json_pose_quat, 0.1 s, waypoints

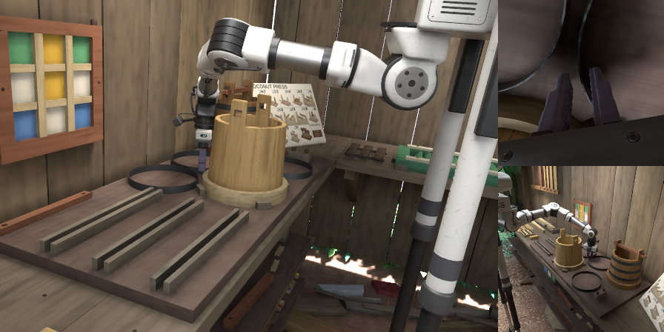R 765 -222 51, -2 5 -100, 38 -92 -6, 19. Base. Camera 277 889 430, 28 -92 -29, -94 -32 10
{"arm": {"position": [0.765, -0.222, 0.051], "rotation": [0.028, -0.980, -0.194, 0.005], "gripper": 0.019}, "base": [0.000, 0.000, 0.000]}

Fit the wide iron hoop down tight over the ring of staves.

{"arm": {"position": [0.765, -0.221, 0.049], "rotation": [0.027, -0.981, -0.191, 0.003]}, "base": [0.001, 0.000, 0.000]}
